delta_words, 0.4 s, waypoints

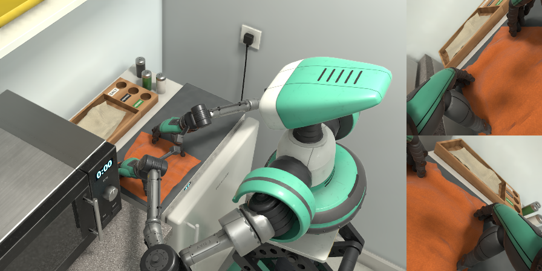R -50 1343 1233, -3 100 2, -87 -4 49, 96, tips 16 -12 123, 21 100 126, 4 100 125, -13 100 121, -28 100 105. L -147 1343 1072, -2 100 3, 70 4 -71, 96, tips 16 11 123, 21 -100 126, 4 -100 126, -12 -100 122, -28 -100 104. Base. Camera 2211, 4 72 69, 100 -5 0

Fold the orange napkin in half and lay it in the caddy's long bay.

R left 8 down 2 away 6 tipaway 0 close 1t499502500i500499500m500500500r500500500l500500500 L left 12 down 2 away 9 tipaway 0 close 1t501499501i500500500m500500500r500500500l500500500 B500500500
